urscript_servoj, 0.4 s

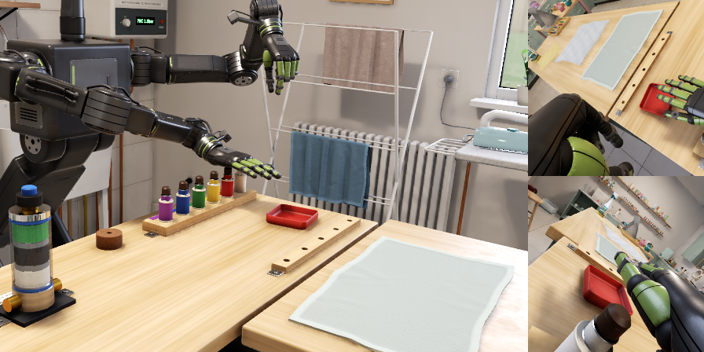R joints 84 1 -106 91 18 -89 107, 553 78 38, 47 -4 -88, 88 -6 47, 28, tips 55 104 75, 26 140 101, 5 154 102, -18 145 98, -40 123 85. L joints 90 48 -52 95 81 -92 16, 520 222 282, 0 0 -100, -88 47 0, 8, tips 15 -30 125, 16 -64 126, 6 -43 74, -10 -40 66, -21 -39 59. Torso joints 389. Base. Camera 1314 -1133 476, -49 83 -26, 85 53 6
servoj([1.4583, 0.0152, -1.8552, 1.5828, 0.3219, -1.5475, 1.8679]) # right
rq_move(179) # right
set_thumb([0.055, 0.104, 0.075]) # right
set_index([0.026, 0.140, 0.101]) # right
set_middle([0.005, 0.154, 0.102]) # right
set_ring([-0.018, 0.145, 0.098]) # right
set_little([-0.040, 0.123, 0.085]) # right
servoj([1.5670, 0.8310, -0.9056, 1.6621, 1.4223, -1.6142, 0.2819]) # left
rq_move(233) # left
set_thumb([0.015, -0.030, 0.125]) # left
set_index([0.016, -0.064, 0.126]) # left
set_middle([0.006, -0.043, 0.074]) # left
set_ring([-0.010, -0.040, 0.066]) # left
set_little([-0.021, -0.039, 0.059]) # left
set_torso([0.389])
set_base([0.000, 0.000, 0.0000])

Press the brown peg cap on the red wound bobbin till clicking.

servoj([1.4118, 0.0068, -1.8729, 1.5481, 0.2886, -1.5326, 1.8893]) # right
set_thumb([0.056, 0.103, 0.074]) # right
set_index([0.026, 0.143, 0.097]) # right
servoj([1.5672, 0.8301, -0.9059, 1.6597, 1.4221, -1.6138, 0.2803]) # left
rq_move(232) # left
set_index([0.015, -0.064, 0.126]) # left
set_base([0.000, 0.000, 0.0004])
